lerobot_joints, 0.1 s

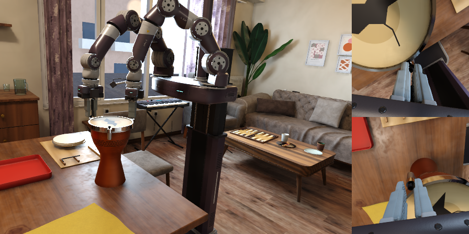R joints -11 41 24 76 1 38 -81, 515 -96 294, 1 1 -100, -100 -3 -1, 17. L joints -33 33 16 110 1 20 167, 360 -6 296, -1 -1 -100, -70 -71 1, 9. Torso joints 878. Base. Camera 945 935 575, -65 -72 -24, -75 65 8
{"right_j1.pos": -11.4, "right_j2.pos": 40.8, "right_j3.pos": 24.2, "right_j4.pos": 76.0, "right_j5.pos": 0.7, "right_j6.pos": 38.4, "right_j7.pos": -80.8, "right_grip.pos": 18, "left_j1.pos": -32.9, "left_j2.pos": 32.9, "left_j3.pos": 16.5, "left_j4.pos": 110.2, "left_j5.pos": 1.1, "left_j6.pos": 20.4, "left_j7.pos": 167.3, "left_grip.pos": 9, "t1.pos": 877.8, "forward.pos": 0.0, "left.pos": 0.0, "turn_left.pos": 0.0}

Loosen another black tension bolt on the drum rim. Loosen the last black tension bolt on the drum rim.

{"right_j1.pos": -11.4, "right_j2.pos": 40.9, "right_j3.pos": 24.1, "right_j4.pos": 75.8, "right_j5.pos": 0.7, "right_j6.pos": 38.5, "right_j7.pos": -80.9, "right_grip.pos": 0, "left_j1.pos": -32.9, "left_j2.pos": 32.9, "left_j3.pos": 16.5, "left_j4.pos": 110.2, "left_j5.pos": 1.1, "left_j6.pos": 20.4, "left_j7.pos": 167.3, "left_grip.pos": 0, "t1.pos": 877.8, "forward.pos": 0.1, "left.pos": 0.0, "turn_left.pos": 0.0}
